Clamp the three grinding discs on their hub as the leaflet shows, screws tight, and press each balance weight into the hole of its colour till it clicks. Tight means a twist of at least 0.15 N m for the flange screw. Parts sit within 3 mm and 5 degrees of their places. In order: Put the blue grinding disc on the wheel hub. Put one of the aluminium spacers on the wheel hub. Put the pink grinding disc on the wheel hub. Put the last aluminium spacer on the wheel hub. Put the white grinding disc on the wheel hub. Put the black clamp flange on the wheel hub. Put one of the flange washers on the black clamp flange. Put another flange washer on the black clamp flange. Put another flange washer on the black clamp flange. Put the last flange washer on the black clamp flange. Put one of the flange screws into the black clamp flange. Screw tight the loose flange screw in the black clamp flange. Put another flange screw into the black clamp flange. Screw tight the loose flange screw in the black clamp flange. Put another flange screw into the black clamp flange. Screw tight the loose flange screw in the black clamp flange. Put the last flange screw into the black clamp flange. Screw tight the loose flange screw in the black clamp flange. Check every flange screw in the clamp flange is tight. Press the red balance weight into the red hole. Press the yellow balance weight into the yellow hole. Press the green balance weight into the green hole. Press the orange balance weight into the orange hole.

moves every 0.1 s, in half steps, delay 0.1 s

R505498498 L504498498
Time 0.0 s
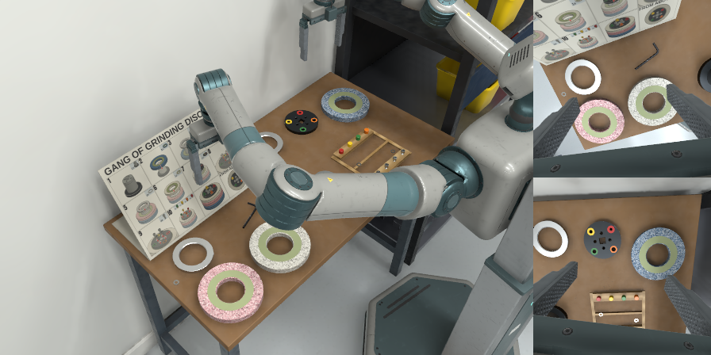C547 R537750621500600500582500557128e618697597 L465752492500600500582500557128e506693417

B499502501
R504498498 B498508503
R503498497 B496516506
B494524509
B492532512
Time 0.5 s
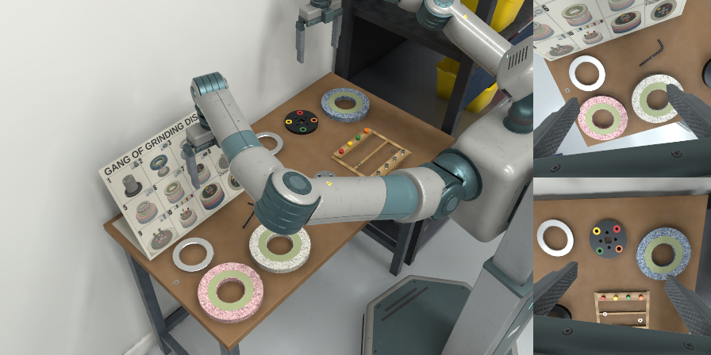C547 R533750616500600499582500558128e615697593 L462752487500600500581500558128e504693413

L500498496 B490539515
B488545517
B487550519
B486554521
B485557522
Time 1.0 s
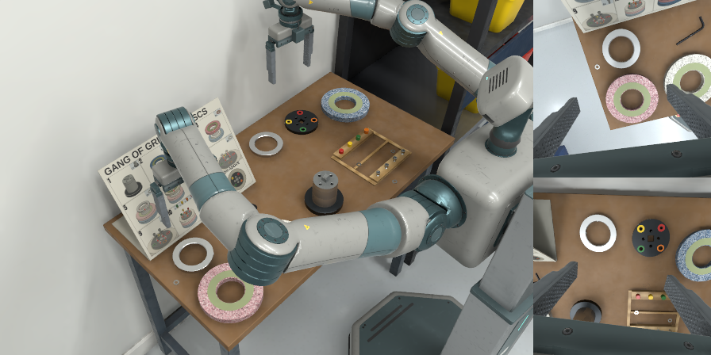C547 R508750589500600500578500563128e594697574 L446752455500600500578500563128e494693387

B484559523
B483561524
B483561524
B484560523
B485557522
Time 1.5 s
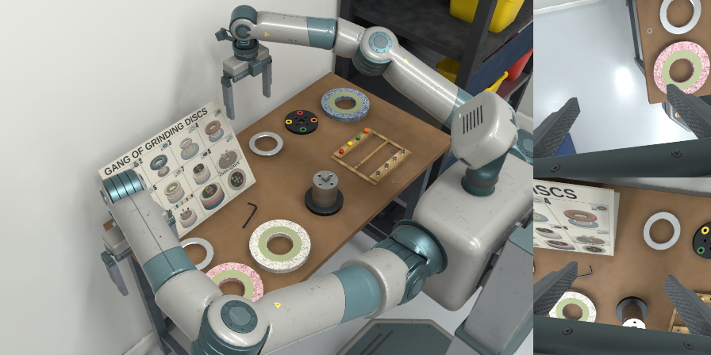C547 R478750549500600500572500569128e565697542 L428752411500600500572500570128e481693348

B486554521
B487550520
B488545518
B490539515
B492532512
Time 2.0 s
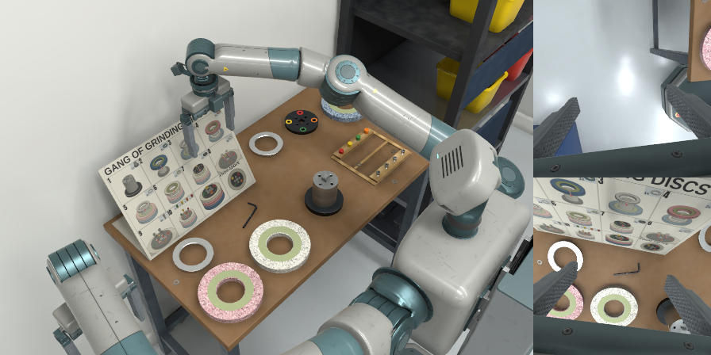C547 R455750514501600500567500575128e542697513 L415752372500600500566500575128e473692312

B493525510
B495517507
B498509504
hold
hold
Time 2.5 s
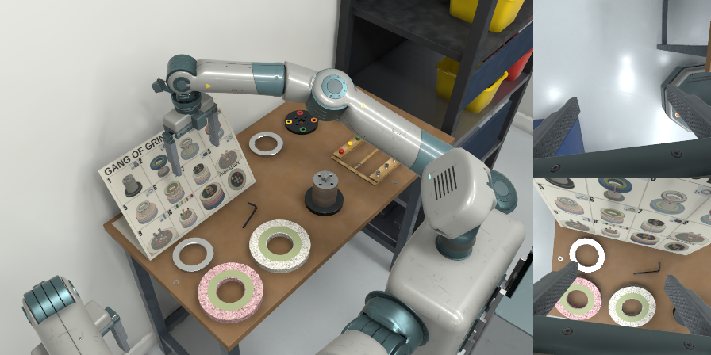C547 R448749501500600500564500576128e532697500 L412752358500600500564500577128e471692297

hold
hold
hold
hold
hold
